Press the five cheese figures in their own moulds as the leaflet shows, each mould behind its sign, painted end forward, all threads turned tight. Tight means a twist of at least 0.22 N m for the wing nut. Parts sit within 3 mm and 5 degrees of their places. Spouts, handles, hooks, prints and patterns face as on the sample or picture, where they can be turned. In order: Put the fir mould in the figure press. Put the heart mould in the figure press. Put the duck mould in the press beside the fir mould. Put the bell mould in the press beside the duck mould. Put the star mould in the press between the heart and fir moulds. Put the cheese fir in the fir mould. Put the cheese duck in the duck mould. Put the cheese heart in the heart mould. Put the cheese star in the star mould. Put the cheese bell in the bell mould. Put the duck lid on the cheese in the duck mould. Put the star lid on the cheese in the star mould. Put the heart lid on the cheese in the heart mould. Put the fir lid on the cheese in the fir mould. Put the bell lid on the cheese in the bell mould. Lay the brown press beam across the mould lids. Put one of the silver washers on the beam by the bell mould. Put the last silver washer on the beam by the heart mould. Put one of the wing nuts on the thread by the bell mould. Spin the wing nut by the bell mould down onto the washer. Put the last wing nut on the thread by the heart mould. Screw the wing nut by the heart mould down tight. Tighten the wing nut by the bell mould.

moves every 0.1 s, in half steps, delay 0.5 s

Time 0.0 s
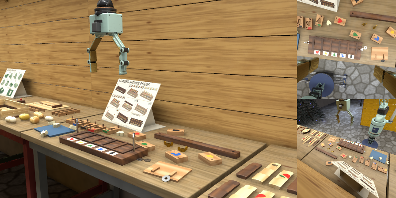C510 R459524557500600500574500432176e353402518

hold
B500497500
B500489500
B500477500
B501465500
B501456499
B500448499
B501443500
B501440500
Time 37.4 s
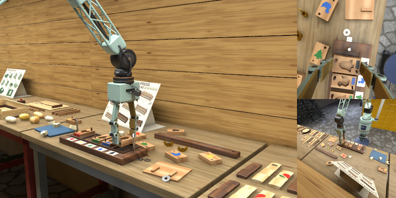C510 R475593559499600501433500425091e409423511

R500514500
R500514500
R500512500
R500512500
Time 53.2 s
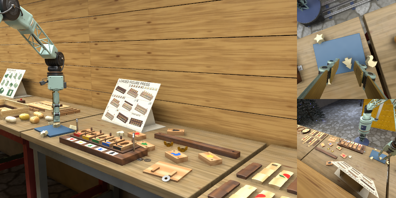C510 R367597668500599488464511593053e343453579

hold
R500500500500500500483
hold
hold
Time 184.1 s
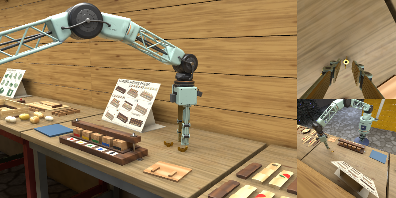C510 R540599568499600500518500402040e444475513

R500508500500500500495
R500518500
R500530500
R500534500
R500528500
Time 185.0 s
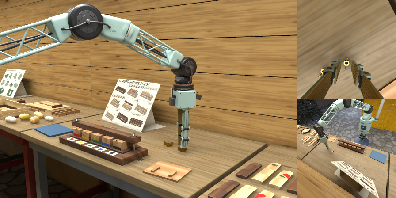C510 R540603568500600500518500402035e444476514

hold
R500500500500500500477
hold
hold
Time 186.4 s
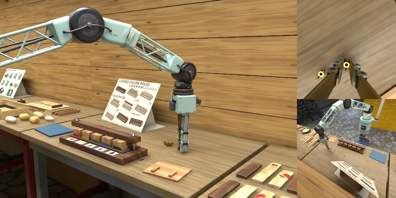C510 R540607568500600500518500402020e444478515

R402442465
R397446465
R399450466
R403454468
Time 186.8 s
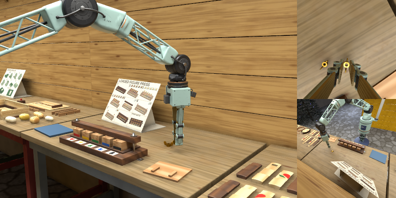C510 R532597565502600501518501402020e438462512

R412460472
R426468475
R441480480
R456490485
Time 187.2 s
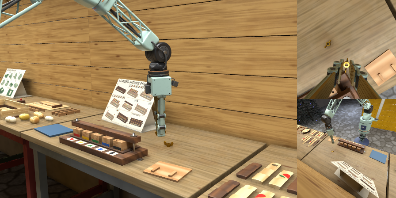C510 R512585558503600502518501402020e424436507

R474502490
R489506495
R496506498
hold
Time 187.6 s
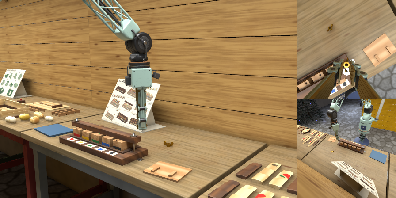C510 R492576552503600501518501402020e411419502

hold
hold
R500510500
R500518500
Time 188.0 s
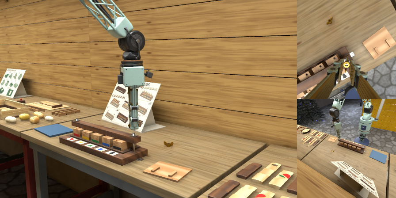C510 R486576549501600500518500402020e408416501

R500522500
R498516499
R500514500
R500510500500502500500
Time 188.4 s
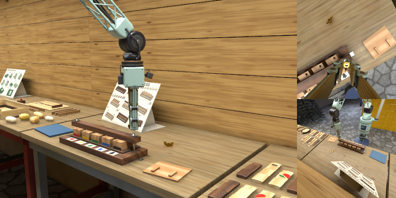C510 R485576549500600500518500402020e408416501

R500506500500514500500
R500502500500532500500
R500502500500554500500
R500502500500572500500
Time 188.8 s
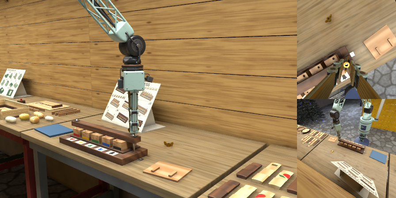C510 R485580549500600500518500402020e409418502

R500502500500580500500
R500502500500582500500
R500502500502582501500
R500502500502580501500
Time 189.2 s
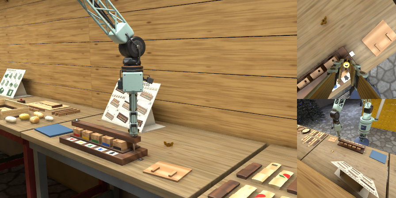C510 R485581549500600500501500400020e410419502

R500502500500580500500
R500502500500580500500
R500502500500568500500
R500502500502550501500
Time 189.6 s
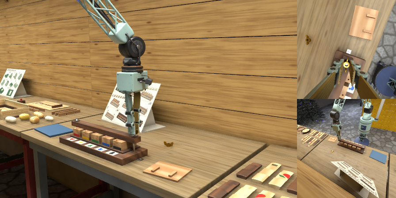C510 R485581549500600500444500417020e410419502

R499502502500530500500
R500502500500512500500
hold
hold
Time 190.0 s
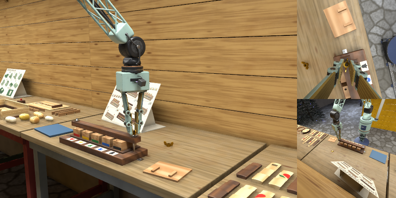C510 R485581549500600500407500464020e410419502

R500502500500498500538
hold
hold
R500502500500500500500
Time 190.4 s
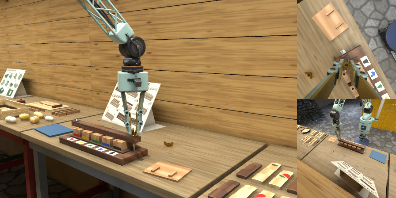C510 R485581549500600500402500482020e410419502

hold
hold
R498500495500498500500
R490496469500492500500
R482492446500486500500
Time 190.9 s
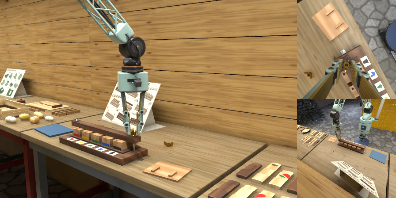C510 R485581549500600500402500482034e410419502

R474492445500482500500
R470498460500482500500
R463502484499482502500
R460500502497482501500
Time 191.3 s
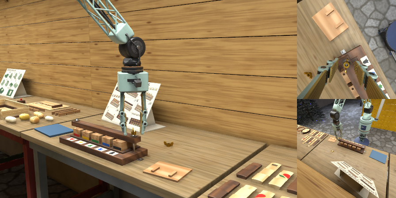C510 R485581549500600500402500482058e410418502

R461500524497482501500
R463500538499482502500
R476502548499482502500
R491500551499482502500
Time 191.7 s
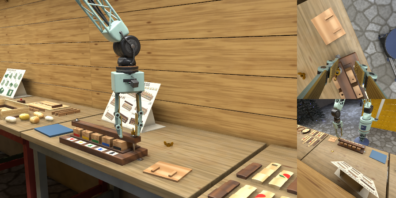C510 R480580538501600501405501470058e407413496

R508500545499482502500
R524502535499482502500
R538502517502482501500
R548502500503484499500
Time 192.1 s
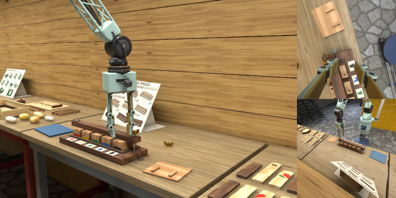C510 R472580542501600501410501457058e402410498

R553500475503484499500
R549500463503482499500
R543500449503482499500
R527500444501482498500
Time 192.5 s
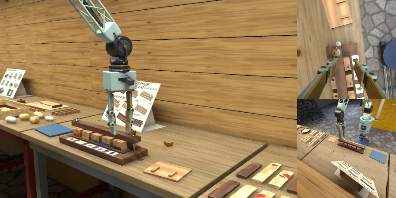C510 R473580552500600499416499445057e403414504

R508502447499484497500
R492500455498484499500
R476500470498482499500
R461500485498482499500
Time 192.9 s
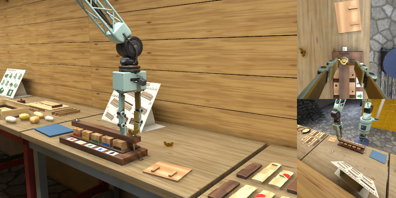C510 R483581548500600500424500435058e409417501

R450500504498484499500
R450500519497484501500
R457500533499482502500
R469500541499482502500
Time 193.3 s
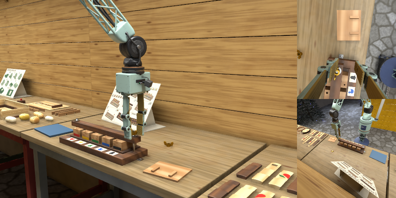C510 R486581537500600501434501425058e411416495

R488500543499482502500
R508502541499482502500
R528502530499482502500
R546502520502482501500
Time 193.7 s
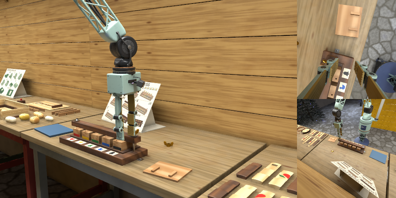C510 R477581537501600500444501417058e405411495

R560500503503482499500
R565500487503484499500
R561500477503484499500
R551502464501484498500
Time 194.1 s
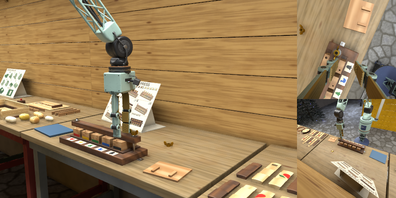C510 R473581545500600500456500410057e404412500

R530502458502482496500
R512500457502482496500
R489498460499484497500
R471500467499484497500
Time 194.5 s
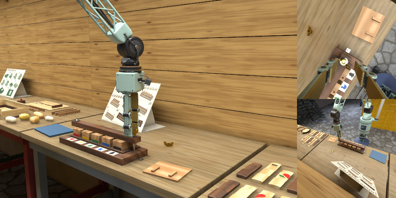C510 R485581547499600500469499405058e410418501

R453500479498482499500
R446500493498482499500
R447500511497482501500
R454500523497482501500
